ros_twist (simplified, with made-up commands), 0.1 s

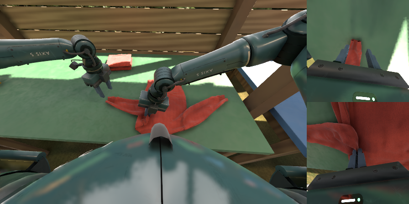R 355 43 30, 1 28 -96, -1 -96 -28, 4. L 450 257 71, -1 0 -100, 95 -30 -1, 51. Base. Head 3 52. Camera 105 4 434, 62 3 -78, 5 -100 0

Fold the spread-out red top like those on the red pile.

right_twist: {linear: {x: 0.000, y: 0.000, z: 0.000}, angular: {x: 0.00, y: 0.00, z: 0.00}}
right_gripper: {position: 0.002}
left_twist: {linear: {x: -0.022, y: -0.017, z: -0.053}, angular: {x: 0.00, y: -0.01, z: 0.11}}
left_gripper: {position: 0.040}
cmd_vel: {linear: {x: 0.000, y: 0.000}, angular: {z: 0.00}}
head: {pan: 0.00, tilt: 0.00}
